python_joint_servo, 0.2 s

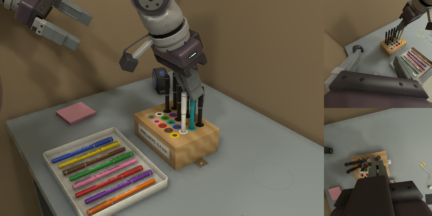R joints -20 31 40 92 57 -10 -37, 483 -65 998, 40 0 -92, -1 -100 0, 9. L joints 30 -17 84 110 117 55 -13, 360 174 1085, 71 -43 -56, -63 -74 -22, 94. Torso joints 873. Camera 95 -524 1304, 49 72 -50, 82 -57 -2
right.servo_j([-0.355, 0.542, 0.691, 1.612, 0.996, -0.170, -0.654])
right.gripper.move(0.009)
left.servo_j([0.521, -0.293, 1.458, 1.925, 2.043, 0.954, -0.220])
left.gripper.move(0.094)
torso.move(0.873)

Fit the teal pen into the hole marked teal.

right.servo_j([-0.356, 0.547, 0.718, 1.585, 0.979, -0.173, -0.637])
right.gripper.move(0.000)
